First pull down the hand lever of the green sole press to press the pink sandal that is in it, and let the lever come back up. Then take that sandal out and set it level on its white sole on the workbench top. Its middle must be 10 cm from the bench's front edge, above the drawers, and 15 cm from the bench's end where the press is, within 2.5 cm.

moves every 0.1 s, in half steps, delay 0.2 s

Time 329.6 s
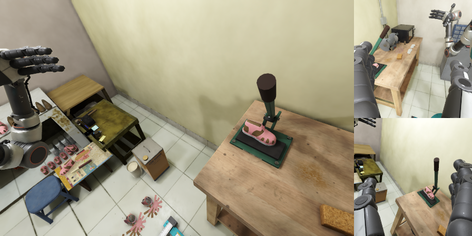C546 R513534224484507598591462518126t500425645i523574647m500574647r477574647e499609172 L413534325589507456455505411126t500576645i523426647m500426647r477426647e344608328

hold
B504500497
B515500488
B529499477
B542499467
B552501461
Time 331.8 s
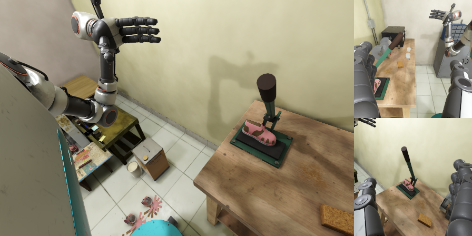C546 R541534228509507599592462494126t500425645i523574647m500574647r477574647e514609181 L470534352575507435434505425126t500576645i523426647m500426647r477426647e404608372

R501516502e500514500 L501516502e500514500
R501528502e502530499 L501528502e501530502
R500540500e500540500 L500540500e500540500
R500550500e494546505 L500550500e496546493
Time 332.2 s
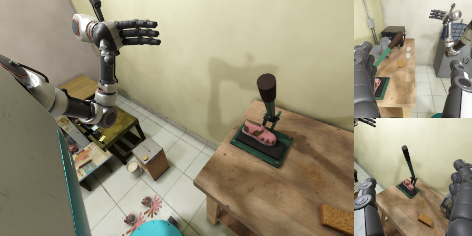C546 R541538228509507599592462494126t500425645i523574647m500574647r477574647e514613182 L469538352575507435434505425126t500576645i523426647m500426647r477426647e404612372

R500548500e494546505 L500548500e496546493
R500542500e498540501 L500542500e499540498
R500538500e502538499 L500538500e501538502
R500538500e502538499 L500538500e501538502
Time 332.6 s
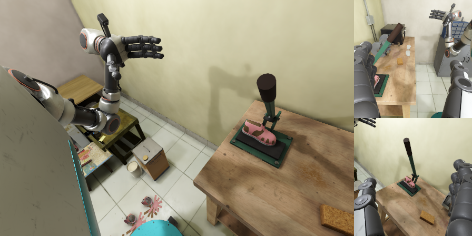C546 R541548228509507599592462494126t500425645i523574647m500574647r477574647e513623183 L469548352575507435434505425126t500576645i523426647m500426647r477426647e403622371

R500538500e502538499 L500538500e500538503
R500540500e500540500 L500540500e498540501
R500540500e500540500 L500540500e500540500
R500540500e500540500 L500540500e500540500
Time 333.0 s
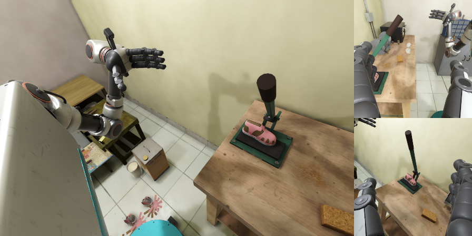C546 R541557228509507599592462494126t500425645i523574647m500574647r477574647e513632183 L469557352575507435434505425126t500576645i523426647m500426647r477426647e403631371

R500538500e502538499 L500538500e501538502
R500534500e506536495 L500534500e502536506
R500522500e511528491 L500522500e506528513
R500510500e508512493 L500510500
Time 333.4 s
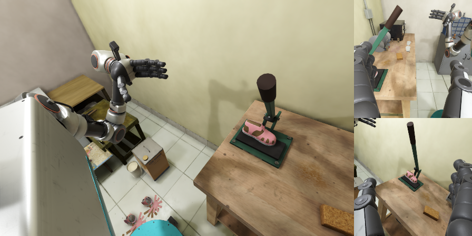C546 R541565228509507599592462494126t500425645i523574647m500574647r477574647e513640182 L469565352575507435434505425126t500576645i523426647m500426647r477426647e404639371

R500502500 L500502500
hold
hold
hold
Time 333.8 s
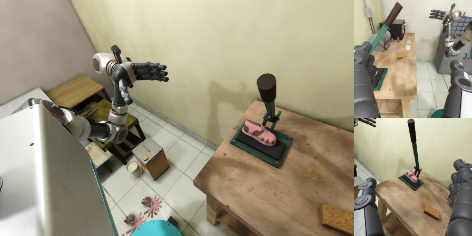C546 R541566228509507599592462494126t500425645i523574647m500574647r477574647e514642181 L469566352575507435434505425126t500576645i523426647m500426647r477426647e404641373

L513494494503500500500t500497500i500503500m500503500r500503500
L526484488506500500500t500491500i500509500m500509500r500509500
L540476481510500502500t500488500i500512500m500512500r500512500
L551472476515498502500t500489500i500511500m500511500r500511500
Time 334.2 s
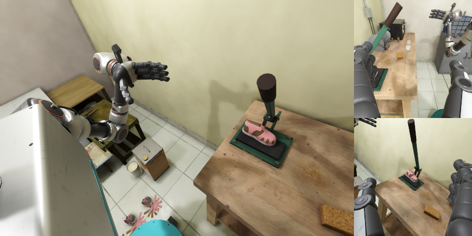C546 R541566228509507599592462494126t500425645i523574647m500574647r477574647e514642181 L472565350575508435434506425124t500572645i523430647m500430647r477430647e407639375

L563466472523498502500t500492500i500511500m500511500r500511500
L572462467528498502500t500493500i500511500m500511500r500511500
L576462463530498503500t500494500i500511500m500511500r500511500e586414550
L576464463532498504500t500494500i500511500m500511500r500511500e590410539
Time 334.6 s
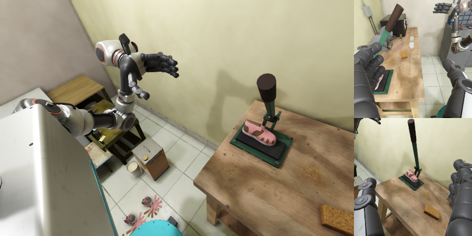C546 R541566228509507599592462494126t500425645i523574647m500574647r477574647e514642181 L486558344575521437434517427098t500561646i523445647m500445647r477445647e420625387

L576468463534498502500t500493499i500511500m500511500r500511500e586406528
L575470464534498502500t500492499i500510500m500510500r500510500e582408518
L576474463532498504500t500491500i500505500m500505500r500505500e581410504
L579480460534498505500t500490500i500503500m500503500r500503500e578412495
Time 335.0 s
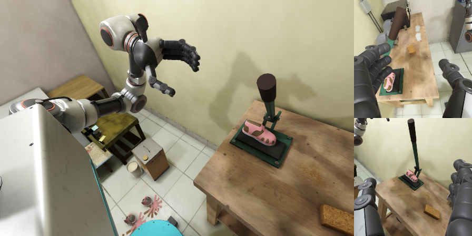C546 R541566228509507599592462494126t500425645i523574647m500574647r477574647e514642181 L503551336575538445434533433077t500553645i523458647m500458647r477458647e439605394

L585486457532498504500t500494500i500500499m500500499r500500499e573420486
L587490456531498502500t500496500i500505500m500505500r500505500e568430478
L582498460525498502500t500500499i500501500m500501500r500501500e560446469
L573506462520498501500t500496499e550464467
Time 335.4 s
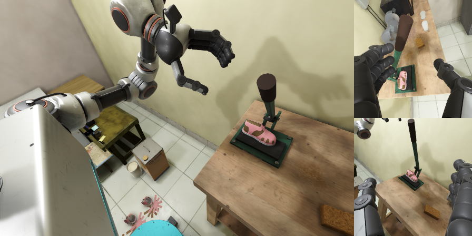C546 R541566228509507599592462494126t500425645i523574647m500574647r477574647e514642181 L521548327574552457433546442067t500545645i523461646m500461646r477461646e456587391

L565514467513498499500i500501500m500501500r500501500
L556518473507500499500t500488499i500505499m500505499r500505499
L547520478t500499500i500499500m500499500r500499500
L540520481t500500501
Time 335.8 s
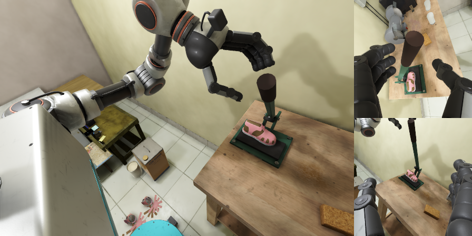C546 R541566228509507599592462494126t500425645i523574647m500574647r477574647e514642181 L536550320573558464433552447060t500541644i523463646m500463646r477463646e464582385

L528518486
L521516490
hold
L502502499
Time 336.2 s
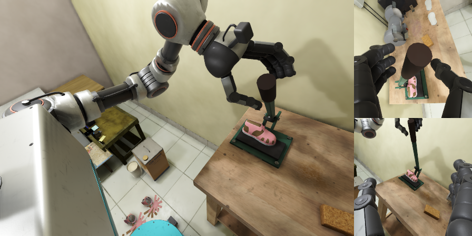C546 R541566228509507599592462494126t500425645i523574647m500574647r477574647e514642181 L543554317573558464433552447061t500541645i523461647m500461647r477461647e467583382

L500500500
hold
Lt500497500i500503500m500503500r500503500
L496506495502502499500t500492500i500508500m500508500r500508500
L491512489503504497500t500488500i500512500m500512500r500512500
L486518483504506499500t500488500i500512500m500512500r500512500
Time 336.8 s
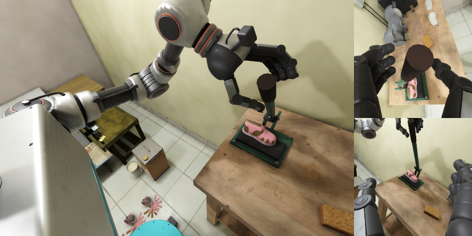C546 R541566228509507599592462494126t500425645i523574647m500574647r477574647e514642181 L543555316574557464433552447059t500540645i523463647m500463647r477463647e467584381

L482524479506506498500t500487500i500512500m500512500r500501500e496522498
L476534473507508496500t500487499i500512500m500500499r500501499e495532494
L475542469509512495500t500498499i500500499m500502499r500503499e489534499
L471550464509514495500t500494497i500501499m500506498r500508499e484536500
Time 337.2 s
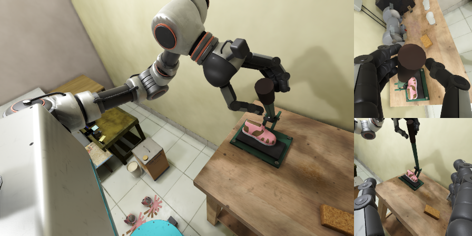C546 R541566229509507599592462494126t500425645i523574647m500574647r477574647e514642181 L540559313574557463433556452035t500526645i523477647m500473647r477466647e466588381

L467556462509514495500t500487494i500504497m500513497r500516497e483540499
L466566461510516494500t500481492i500509497m500516496r500519497e480546496
L463576458512518492500
L460584458512518492500t500487495i500508499m500514497r500518497
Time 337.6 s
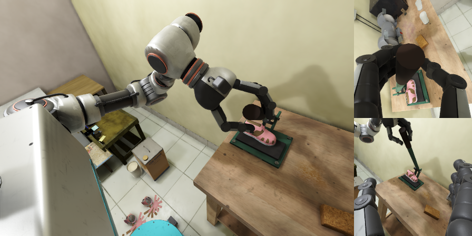C546 R541566228509507599592462494126t500425645i523574647m500574647r477574647e514642182 L534570305573556460432563463023t500516642i523481645m500475646r477467646e462597381

L459592459512518492500m500514497r500520496
L461598462512518492500i500504499m500514496r500521496e455566497
L465600467510518494500t500490496i500503499m500514496r500523495e448568495
L469602471509518492500i500503499m500514496r500523495
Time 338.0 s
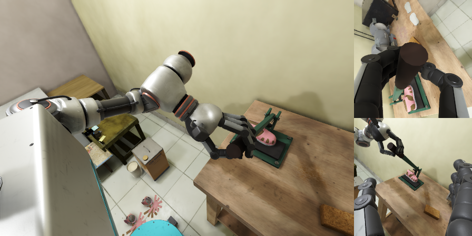C546 R541566228509507599592462494126t500425645i523574647m500574647r477574647e514642181 L526588296572554456433572479013t500510640i523490643m500479646r477467646e454609381

L470606475509516492500t500492497i500503500r500523495
L471608482509516492500i500503500m500512497r500522495
L475608487508516493500t500496499r500520495e433546503
L481604493508514493500t500498501r500517496e438540501
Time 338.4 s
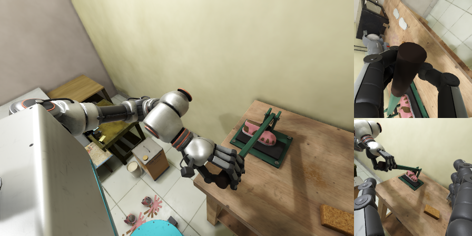C546 R541567228509507599592462494126t500425645i523574647m500574647r477574647e514642181 L521610289569553451437578495002t500504638i523493643m500484645r477473646e441620381

L485598498508512493500t500501501i500501500m500508498r500513497e442530503
L487592501506510495500t500503502i500499501m500506499r500510498e455514510
L490584504506510495500t500505502i500498500m500504499r500508498e473492524
L492574507505508496500t500505502i500496501m500503499r500506499e485478529
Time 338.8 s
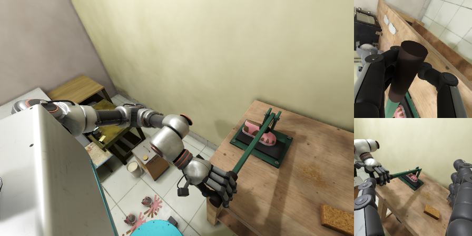C546 R541566228509507599592462494126t500425645i523574647m500574647r477574647e514642181 L519630286567552447442581507001t500504640i523493644m500485645r477477646e431626382

L497566508503506497500t500511504i500493502m500501500r500509500e494474527
L498558510503506497500t500509504i500494503m500502501r500512500e500474521
L499552508503506497500i500495502r500515499e503478519
L499542508502504499500i500499501m500505500r500518498e502486511
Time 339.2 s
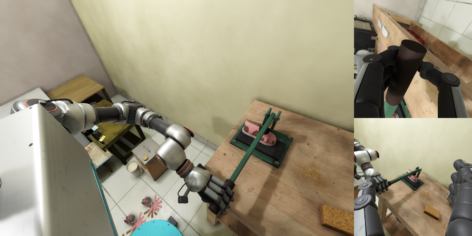C546 R541566228509507599592462494126t500425645i523574647m500574647r477574647e514642182 L518644286566551445447583514012t500512643i523486646m500482647r477474647e431621387

L499532508500502500500m500506499r500519497
L500522506r500520496
Lm500505498r500521495
Lm500505498r500521494
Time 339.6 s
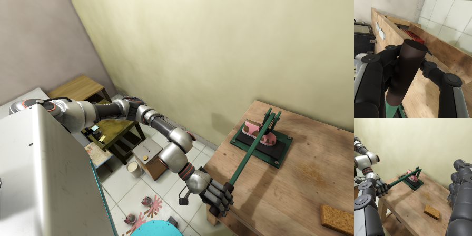C546 R541566228509507599592462494126t500425645i523574647m500574647r477574647e514642182 L519650287565551443450585518015t500516645i523484647m500483648r477477649e432619388

Lr500522494
Lr500522493
L500500503500500500500r500523493
Lr500523492
hold
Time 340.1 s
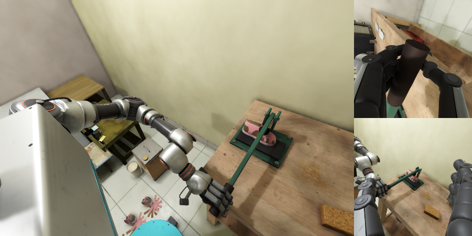C546 R541566228509507599592462494126t500425645i523574647m500574647r477574647e514642182 L519650287565551443450585518013t500516645i523484647m500486647r477481648e433618388

L497510503m500501499r500520493
Lr500520493
L495512504m500500499
L495518507497498503500m500499500
L494522508r500519493
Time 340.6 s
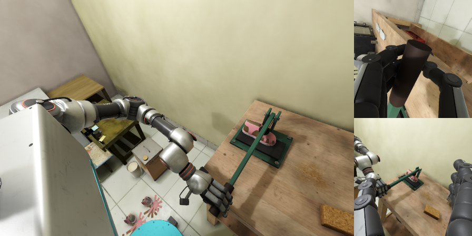C546 R541566228509507599592462494126t500425645i523574647m500574647r477574647e514642182 L519649287565550443451585519011t500516645i523484647m500488646r477485647e433618388

L492524509497498503500m500499500e491498505
L492526509m500499500e495494507
L491526511497498505500m500499500e495494507
L492526512e494498505
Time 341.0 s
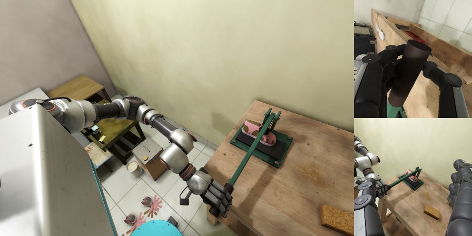C546 R541566228509507599592462494126t500425645i523574647m500574647r477574647e514642182 L519651287565550443451585518013t500516645i523484647m500485646r477483647e433617389

L494524511r500525492e491502502
Lr500527491e489506502
Lm500504500r500529490
Lr500530490
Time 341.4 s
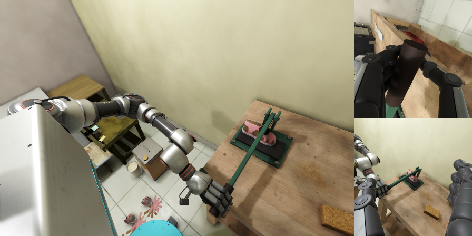C546 R541567228509507599592462494126t500425645i523574647m500574647r477574647e514642182 L519652287564551443450585519016t500516645i523484647m500482647r477478647e434616389

L495524510m500505499r500531489
L496530511m500505499r500532489
L496534511497498503500m500506499r500533488
L496538511r500534488
L496532511497498503500r500534487
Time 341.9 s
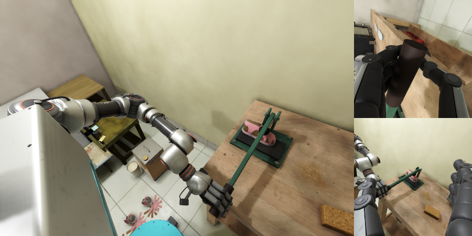C546 R541566228509507599592462494126t500425645i523574647m500574647r477574647e514642181 L519654287564550443451585520015t500516645i523484647m500483647r477479647e434616389

L494526511m500504498
Lr500534486
L494522511
hold
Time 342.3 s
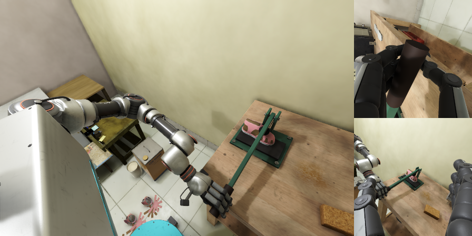C546 R541566228509507599592462494126t500425645i523574647m500574647r477574647e514642181 L519655287565550442452585520013t500516645i523484647m500485647r477482647e434616389

Lr500534485
Lr500535485
hold
Lr500535485
hold
Lm500502499r500535485
hold
hold
hold
hold
Lm500501500
hold
hold
hold
hold
Lm500501499
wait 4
L489500509494494508500t500505500i500496500m500495500r500530487
L488476508492490509500t500511500i500490500m500488500r500524489
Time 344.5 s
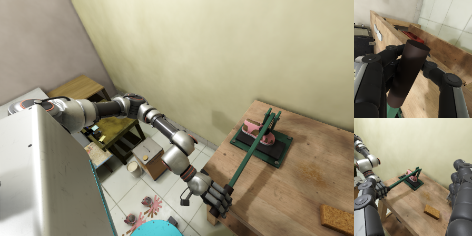C546 R541566228509507599592462494126t500425645i523574647m500574647r477574647e514642181 L519655287564550442452585521013t500516645i523484647m500485646r477483646e434616389

L487452506489486509500t500516500i500485499m500482499r500516491
L485434508489484509500t500518500i500483500m500482500r500512493
L489418509488482511500t500519500i500482500m500482500r500504496
L495408512486480512500t500520500i500481500m500483501r500494499
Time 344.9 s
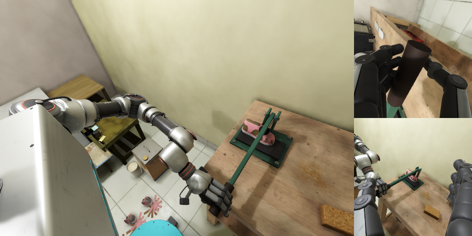C546 R541566228509507599592462494126t500425645i523574647m500574647r477574647e514642181 L518644286565552444446583514043t500530645i523471647m500469646r477480646e435616389

L499404517486480512500r500493499
L503404521488480511500m500493500r500495500
L508404525488480511500r500499500
L511404528485480510500r500503501
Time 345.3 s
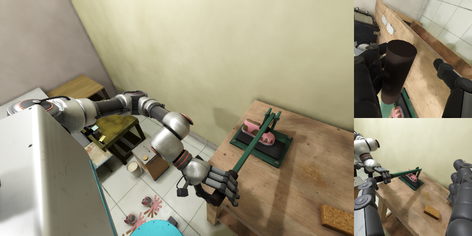C546 R541566228509507599592462494126t500425645i523574647m500574647r477574647e514642181 L519622288567554449438579502077t500548645i523453647m500453647r477458646e441610389

L515404532485478510500r500506501
L517404535485478510500
L520406538484478509500
L521408540484478509500
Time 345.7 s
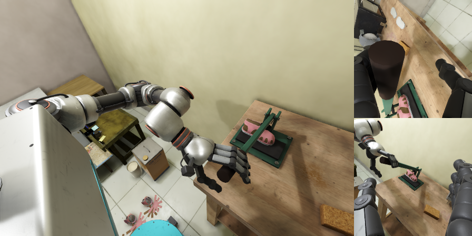C546 R541567228509507599592462494126t500425645i523574647m500574647r477574647e514642181 L523600293569556453433573488080t500549645i523452647m500452647r477449646e450599390

L525410544484478509500r500512501
L527412549484478509500r500513500e515460502
L528414553483476507500r500514500
L529416557483474507500r500515500
